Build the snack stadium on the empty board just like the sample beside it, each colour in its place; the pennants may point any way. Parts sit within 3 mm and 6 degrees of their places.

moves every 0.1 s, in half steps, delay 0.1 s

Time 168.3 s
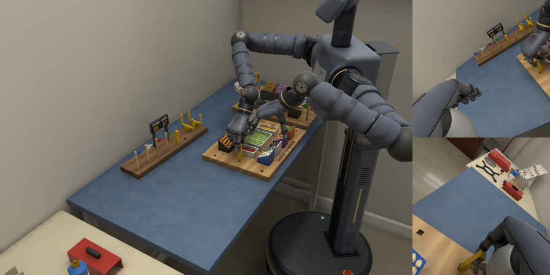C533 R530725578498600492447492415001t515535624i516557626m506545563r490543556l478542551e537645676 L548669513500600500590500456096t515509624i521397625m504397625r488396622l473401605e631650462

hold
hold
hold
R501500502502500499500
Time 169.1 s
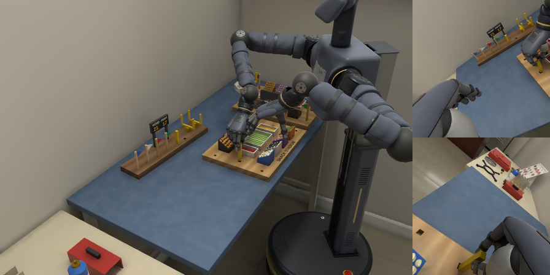C533 R530724579498600493447493415001t515535624i516557626m506545563r490543556l478542551e537644676 L548669513500600500590500456096t515509624i521397625m504397625r488396622l473401605e631650462

hold
R500498500498506501500
R501498502495512503500
R501500502492514503500
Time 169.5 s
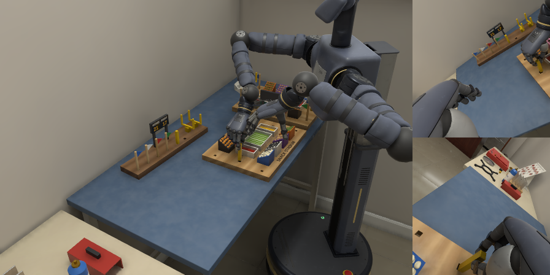C533 R530724579497600492444491418001t515535624i516557626m506545563r490543556l478542551e537646677 L548669513500600500590500456096t515509624i521397625m504397625r488396622l473401605e631650462

R500500503494514502500
R498498501496508501500
hold
R502500499t503513496i503485494
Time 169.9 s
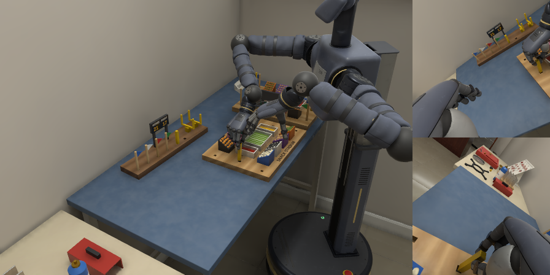C533 R530723579495599488439488422001t515535624i516557626m506545563r490543556l478542551e537650679 L548669513500600500590500456096t515509624i521397625m504397625r488396622l473401605e631650462

hold
hold
hold
R500502500
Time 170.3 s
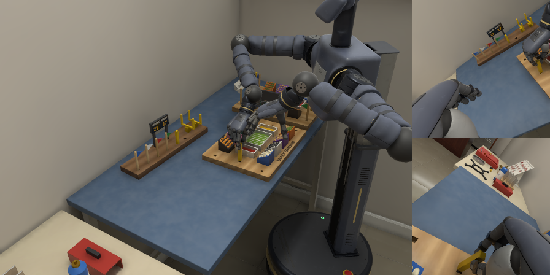C533 R530723579495599488439488422001t516534624i517556626m506545563r490543556l478542551e537650679 L548669513500600500590500456096t515509624i521397625m504397625r488396622l473401605e631650462

R500504500501498502500
R500506500
R500506500
R500508500
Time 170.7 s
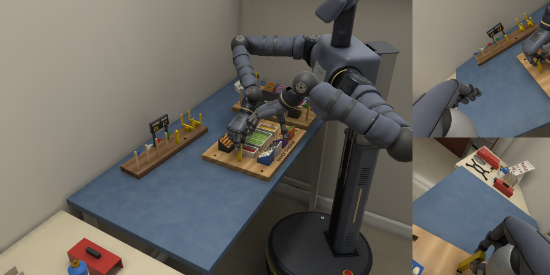C533 R530725578495599489440488421001t516534624i517556626m506545563r490543556l478542551e537651678 L548669513500600500590500456096t515509624i521397625m504397625r488396622l473401605e631650462

R500510500
R501514502
R500500500
hold
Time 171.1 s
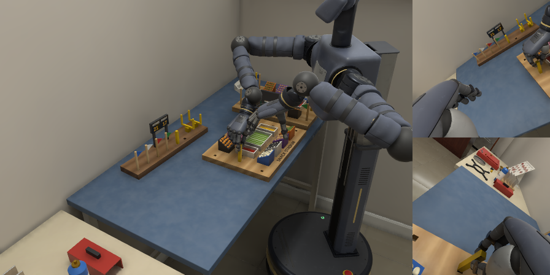C533 R530725578495599489439488421001t516535624i517556626m506545563r490543556l478542551e537651678 L548669513500600500590500456096t515509624i521397625m504397625r488396622l473401605e631650462

hold
hold
hold
hold
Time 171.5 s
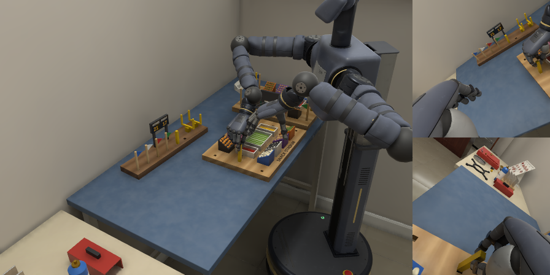C533 R530725578495599489439488421001t516535624i517556626m506545563r490543556l478542551e537651678 L548669513500600500590500456096t515509624i521397625m504397625r488396622l473401605e631650462

R500500503
R500496503
R501492502
hold
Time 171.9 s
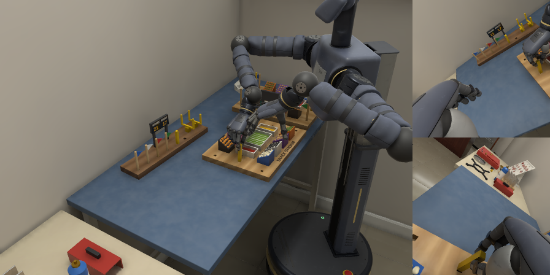C533 R530724579495599489439488421001t516535624i517556626m506545563r490543556l478542551e537650679 L548669513500600500590500456096t515509624i521397625m504397625r488396622l473401605e631650462

R500496500
hold
hold
R499498498503500500500
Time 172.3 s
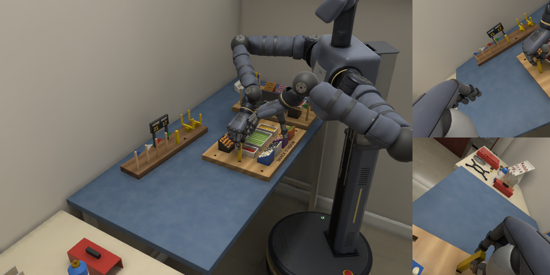C533 R530724579495599489439488421001t516535624i517556626m506545563r490543556l478542551e537650679 L548669513500600500590500456096t515509624i521397625m504397625r488396622l473401605e631650462

R499498498506500501500
hold
hold
hold
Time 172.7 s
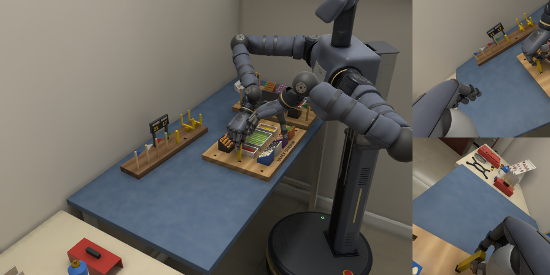C533 R530723578494599491440490421001t516535624i517556626m506545563r490543556l478542551e537649677 L548669513500600500590500456096t515509624i521397625m504397625r488396622l473401605e631650462

hold
R500502500
R500504500
R500506500
R501508502
R501510502
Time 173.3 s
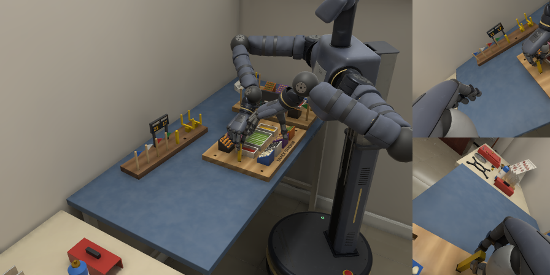C533 R530725578495599491440490421001t516535624i517556626m506545563r490543556l478542551e537650677 L548669513500600500590500456096t515509624i521397625m504397625r488396622l473401605e631650462

R500510500
R500510500
R500512500t503514495
R500512500
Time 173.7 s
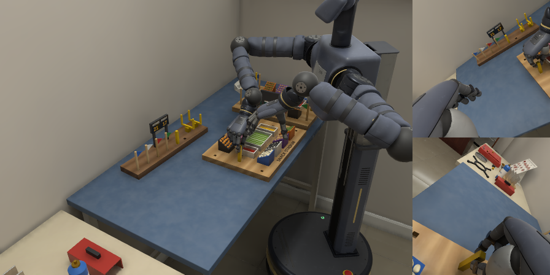C533 R530727579494599491439490421001t516535624i517556626m506545563r490543556l478542551e537652677 L548669513500600500590500456096t515509624i521397625m504397625r488396622l473401605e631650462

R500510500
R500508500
hold
hold
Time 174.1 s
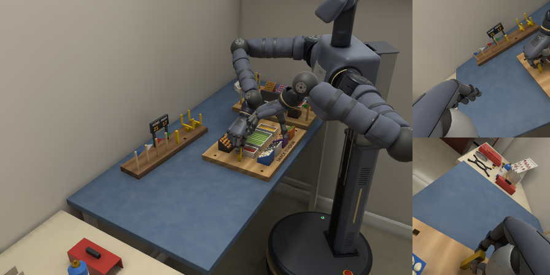C533 R530729578494599491440490421001t517535624i517556626m506545563r490543556l478542551e537654677 L548669513500600500590500456096t515509624i521397625m504397625r488396622l473401605e631650462

hold
Rt501508498i500492497
Rt500501500i500499500
Rt500499500i500501500
Rt501498500i501503500
Rt500496500i500503500
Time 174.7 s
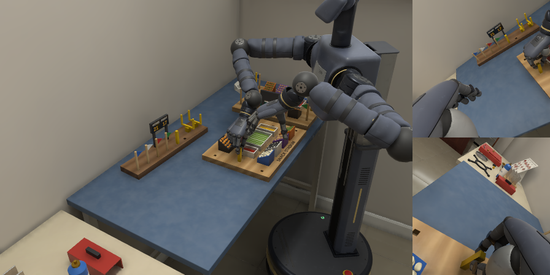C533 R530729578494599491440490421004t516533624i517558626m506545563r490543556l478542551e537654677 L548669513500600500590500456096t515509624i521397625m504397625r488396622l473401605e631650462

Ri500503500
Ri499504500m500500502r500499501l500499501
Rt499500500m500501504r500500503
Ri499502500m500499505r500499504l501498505
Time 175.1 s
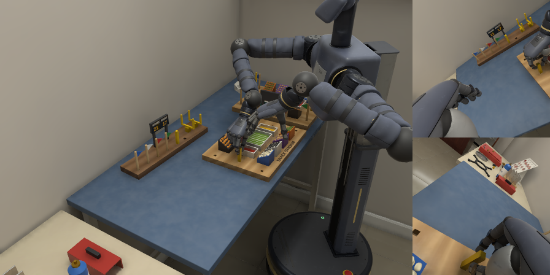C533 R530729578494599491440490421009t516530624i517562626m506545564r490542557l478541551e537654677 L548669513500600500590500456096t515509624i521397625m504397625r488396622l473401605e631650462

Rm500498507r500497505l501499504
Rm500498506r500498506
Rm500501503l500501503
Rm500500502r500501503l500500503
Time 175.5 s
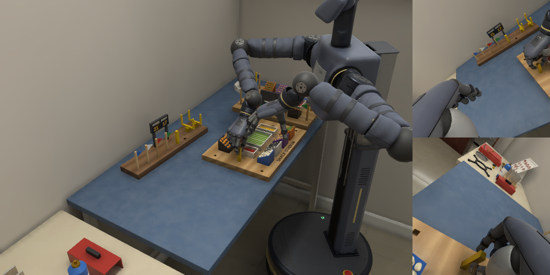C533 R530729578494599491440490421008t516530624i516563626m506544571r490540563l479540555e537654677 L548669513500600500590500456096t515509624i521397625m504397625r488396622l473401605e631650462

Rm500500502r500500502
Rm500499503
Rl500500501
hold
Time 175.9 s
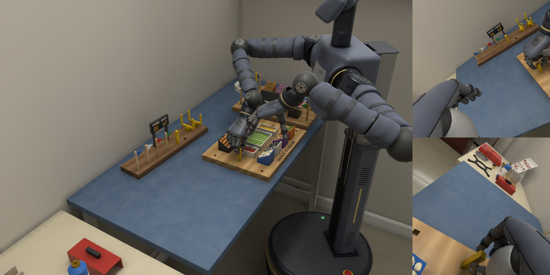C533 R530729578494599491440490421008t516530624i516563626m506543574r490540566l478540558e537654677 L548669513500600500590500456096t515509624i521397625m504397625r488396622l473401605e631650462

Ri499500500
hold
R500490503l501499501
R498460504500502500500e500460503 Le500500500
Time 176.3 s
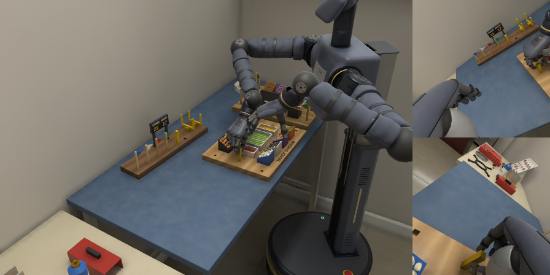C533 R530729579495599491440490421008t516530624i515563626m507543574r490540566l478540559e537653677 L548669513500600500590500456096t515509624i521397625m504397625r488396622l473401605e631650462

R488434514502510499500t499495500i500505500
R463434541502528499500t499487500i500513500
R441446566503546498500t500479500i500521500
R432460580502554496500t500474500i500525500e518472539
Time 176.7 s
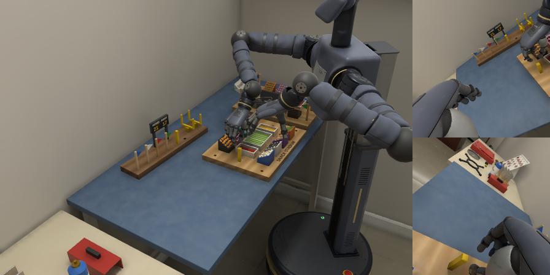C533 R524716585494600493428491431020t515523625i515571626m507544574r490540566l479539560e539643683 L548669513500600500590500456096t515509624i521397625m504397625r488396622l473401605e631650462

R428472582502556496500t500473500i500527499e517478537
R426480582503558498500t500480499e514488530
R426484582503558498500i500511498e512490524
R426490582502558496500t500496499i500503499e511494522
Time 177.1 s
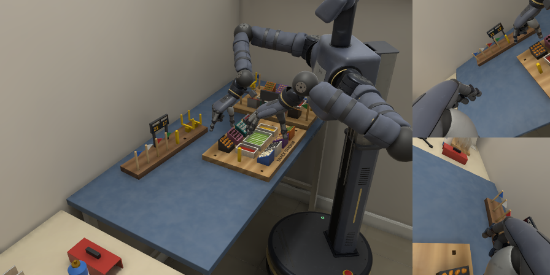C533 R506710605495600497404494473066t515492624i515602625m506544574r490540566l479539560e542639691 L548669513500600500590500456096t515509624i521397625m504397625r488396622l473401605e631650462

R427494584502558496500e508494514
R427496584502558496500t500499500
R427498584502558496500
R426504582500558497500
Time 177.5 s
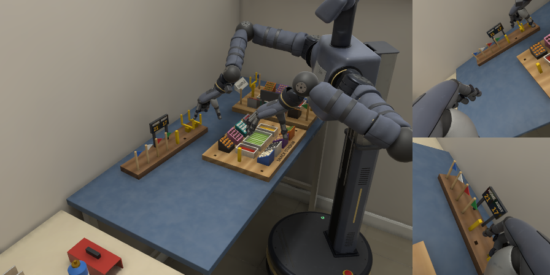C533 R492709621497600499401497511067t515490624i515601625m506544574r490540566l479539560e544639693 L548669513500600500590500456096t515509624i521397625m504397625r488396622l473401605e631650462

R429510580500556497500
R434514573500552497500e491508484
R445520564500544497500
R459528546500532500500
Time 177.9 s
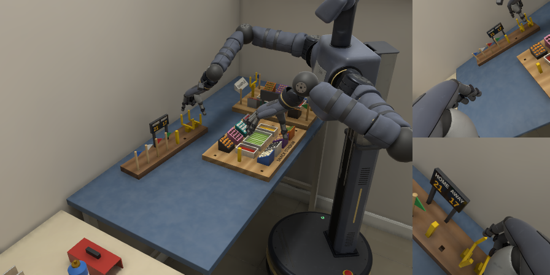C533 R477711638500600500413500550067t515490624i515601625m506544574r490540566l479539560e542642691 L548669513500600500590500456096t515509624i521397625m504397625r488396622l473401605e631650462

R475530530500520500500
R488516514501510502500
hold
hold
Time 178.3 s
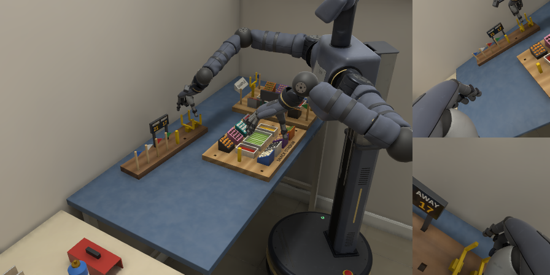C533 R472716644500600500421500561067t515490624i515601625m506544574r490540566l479539560e541645689 L548669513500600500590500456096t515509624i521397625m504397625r488396622l473401605e631650462

hold
hold
R502518499
R502534496499498498500
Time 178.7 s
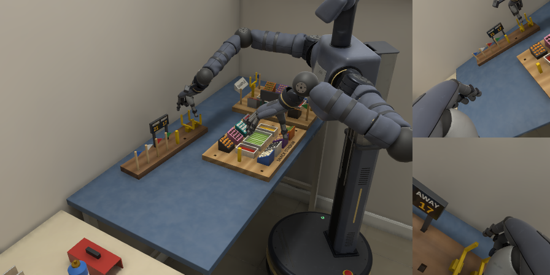C533 R472716644500600500421500561067t515490624i515601625m506544574r490540566l479539560e541646689 L548669513500600500590500456096t515509624i521397625m504397625r488396622l473401605e631650462

R502536496
R500528500
R500514500
hold
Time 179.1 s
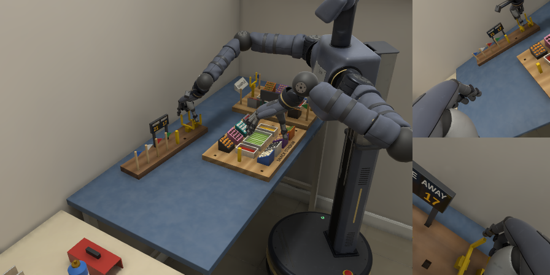C533 R472724643501600500420501560067t515490624i515601625m506544574r490540566l479539560e541649688 L548669513500600500590500456096t515509624i521397625m504397625r488396622l473401605e631650462

hold
R501500502t500505500i500497500
Rt500513500i500490500
R500500500t500513500
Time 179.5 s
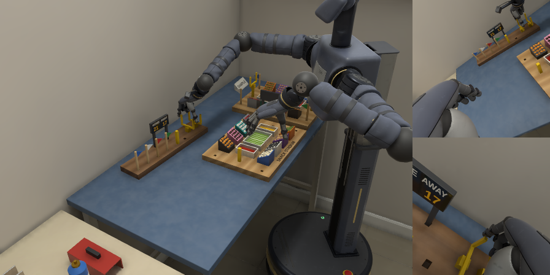C533 R473723643500600500420501560059t515496624i515596627m506544574r490540566l479539560e541649688 L548669513500600500590500456096t515509624i521397625m504397625r488396622l473401605e631650462

Rt500510500
Rt500502501i500503500
Rt500505501i500498502m500500498r500500499l500500499
Rt500509501i500492502m500500497r500500497l500500497
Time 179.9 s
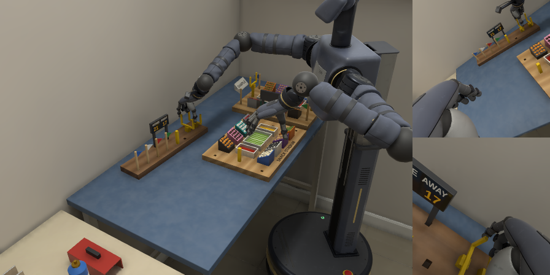C533 R473723643501600500420501560053t515502625i515595626m506544574r490540566l479539560e541649688 L548669513500600500590500456096t515509624i521397625m504397625r488396622l473401605e631650462

Rt500511500i500490501m500500497l501500497
Rm500500497r500500497
Rm500500497r500500497l501501497
Rt501511500i501491501m500500497
Rm500500497r500500497
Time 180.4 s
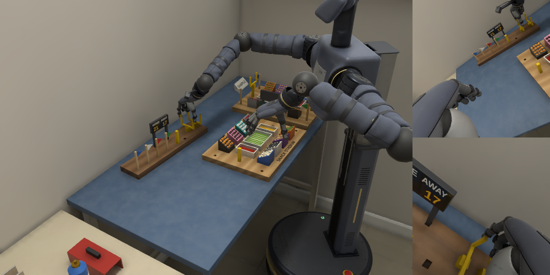C533 R473723643501600500420501560051t515503625i515594626m507544569r490540561l479540555e541649688 L548669513500600500590500456096t515509624i521397625m504397625r488396622l473401605e631650462

Rm500500497r500500497l500500498
hold
Rm500500497r500501498l500500498
R500496500
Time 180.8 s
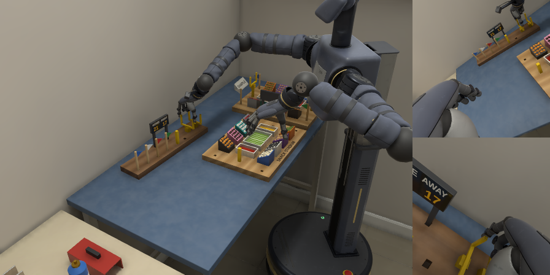C533 R473723643501600500420501560051t515503624i515594626m507544566r491540558l479540553e541649688 L548669513500600500590500456096t515509624i521397625m504397625r488396622l473401605e631650462

R500476500e502482503
R503454498m500501498r499501499l500501499e502468503
R514442485
R530438469
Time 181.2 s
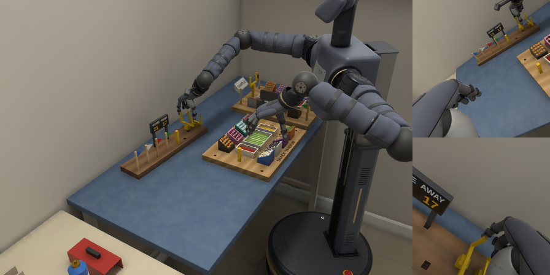C533 R474715642500600500420501560051t515503624i515594626m507545563r490541557l479541552e541644689 L548669513500600500590500456096t515509624i521397625m504397625r488396622l473401605e631650462

R548442444500498500500r500501499l500501499
R566450424500496500500
R576458414e490472465
R579466410502496499500e487470450
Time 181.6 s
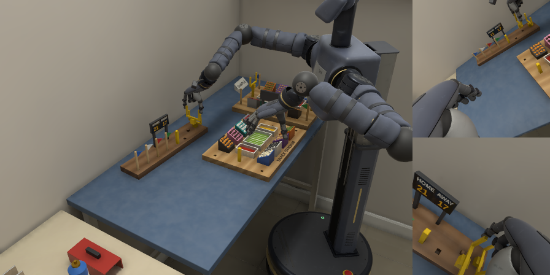C533 R487704627500600499419500559051t515503624i515594626m507545563r490542556l478541551e540638684 L548669513500600500590500456096t515509624i521397625m504397625r488396622l473401605e631650462

R580472409
R582478408500496500500
R582484408
R580488409499498498500e488492420
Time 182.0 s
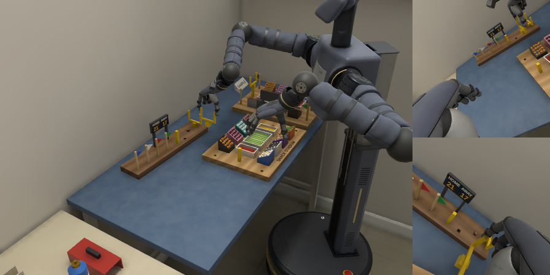C533 R505699607499600500418499557051t515503624i515594626m507545563r490542556l478542551e537635671 L548669513500600500590500456096t515509624i521397625m504397625r488396622l473401605e631650462

R582494408500496497500e490496414
R580498409e496496407
R573506416500496500500e504482409
R564512428e508486418
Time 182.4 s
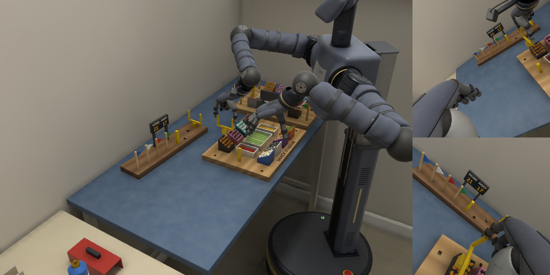C533 R520698589500600500417500555051t515503624i515594626m507545563r490542556l478542551e536632651 L548669513500600500590500456096t515509624i521397625m504397625r488396622l473401605e631650462

R548522447e503518439
R530530466e497542465
R514520485499498498500e497532485
hold
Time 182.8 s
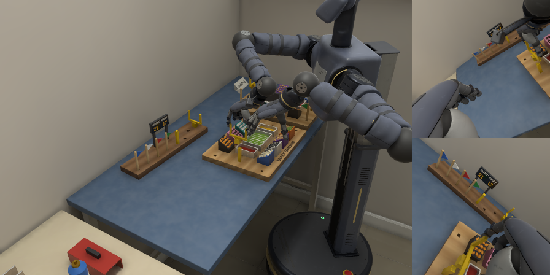C533 R530703579500600500416500554051t515503624i515594626m507545563r490542556l478542551e536638641 L548669513500600500590500456096t515509624i521397625m504397625r488396622l473401605e631650462

hold
hold
R500500500
R500504500e498512501
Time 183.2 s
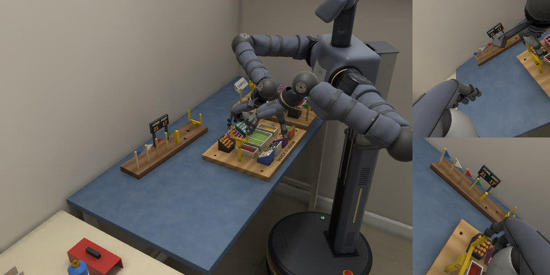C533 R530703579500600500416500554051t515503624i515594626m507545563r490542556l478541551e536638642 L548669513500600500590500456096t515509624i521397625m504397625r488396622l473401605e631650462

R500510500499502498500e497524502
R500512500e497526502
R502510499499500498500e498520501
R503510500e498516504
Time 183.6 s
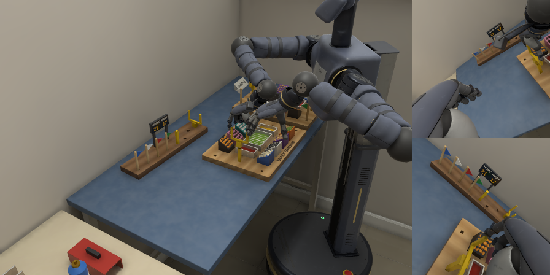C533 R530705578501600499416501554051t515503624i515594626m507545563r490542556l478542551e536643642 L548669513500600500590500456096t515509624i521397625m504397625r488396622l473401605e631650462

R503510500
R500510500
R500512500e498522501
R501512502e498528504
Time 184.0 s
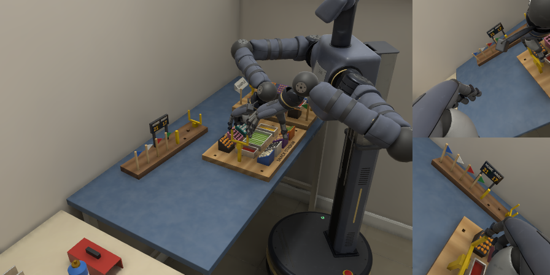C533 R530708578501600499416502554051t515503624i515594626m507545563r490542556l478542551e535646642 L548669513500600500590500456096t515509624i521397625m504397625r488396622l473401605e632649462

R500512503e498526501
R500510500e500518500
R500510500
hold
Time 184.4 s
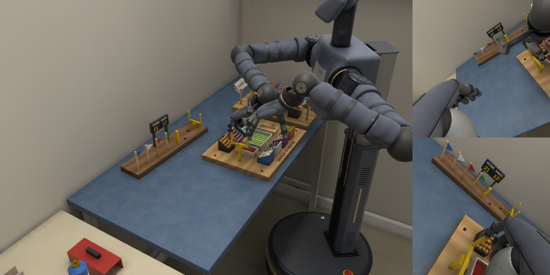C533 R530710578501600499416502554051t515503624i515594626m507545563r490542556l478541551e535650643 L548669513500600500590500456096t515509624i521397625m504397625r488396622l473401605e631650462

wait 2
Rt501506501i500495501
R500500500t500501500i500499500
Rt500499500i500501500
Rt500497500i500502500
Rt500497500i500503500
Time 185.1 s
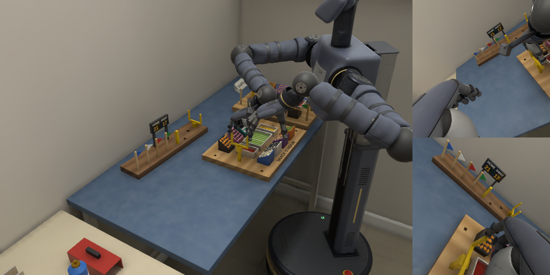C533 R530711578501600499416502554054t515501624i515596626m507545563r490542556l478541551e535650643 L548669513500600500590500456096t515509624i521397625m504397625r488396622l473401605e631650462

Rt500496500i500503500
Rt500494500m500499504r500499502l500499502
Ri500499500m500500506r500498506l500498505
Ri500499500m500500506l500499504
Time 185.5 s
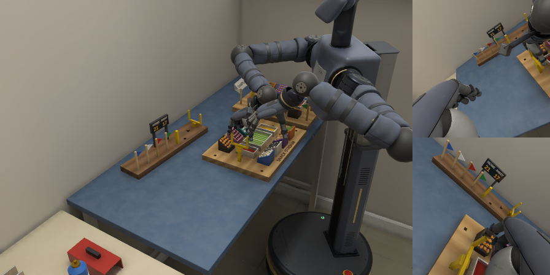C533 R530711579501600499416502554061t515496625i515599626m507544565r490541557l478541552e535650643 L548669513500600500590500456096t515509624i521397625m504397625r488396622l473401605e631650462

Ri500500499m500500506
Rm500499505r500500502l500500502
Rm500499504r500500502
Ri500501500r500500502
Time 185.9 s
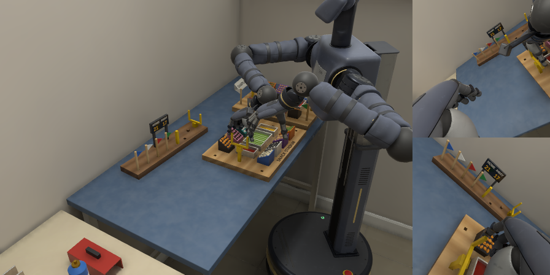C533 R530711578501600499416502554062t515494625i515598625m507544572r490540562l478540556e535650642 L548669513500600500590500456096t515509624i521397625m504397625r488396622l473401605e631650462

R500492500m500500501r500500502l501500502
R500470500r500500502
R500450500r500500502
R500442500l500500501
